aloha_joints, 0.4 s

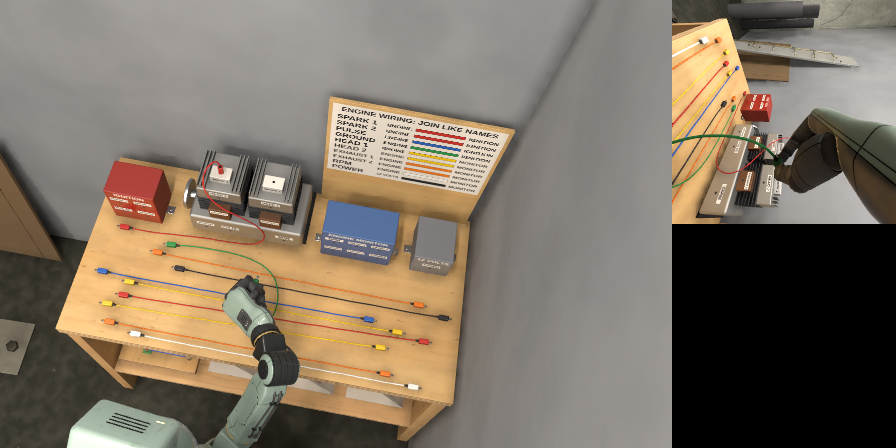R joints 24 3 143 59 -92 -86, 529 21 265, 82 5 -57, 10 97 23, 0, tips 18 45 148, 21 71 150, 8 54 76, -14 51 67. Torso joints 588. Base. Camera 36 -247 1746, 43 8 -90, 30 -95 6
[0.413, 0.059, 2.500, 1.028, -1.609, -1.508, 0.00, 0.018, 0.045, 0.148, 0.021, 0.071, 0.150, 0.008, 0.054, 0.076, -0.014, 0.051, 0.067, 0.588, 0.000, 0.000, 0.000]

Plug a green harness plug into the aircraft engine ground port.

[0.099, 0.056, 2.370, 0.871, -1.523, -1.520, 0.00, 0.025, 0.078, 0.133, 0.029, 0.035, 0.133, 0.008, 0.054, 0.076, -0.014, 0.051, 0.067, 0.588, 0.000, 0.000, 0.000]
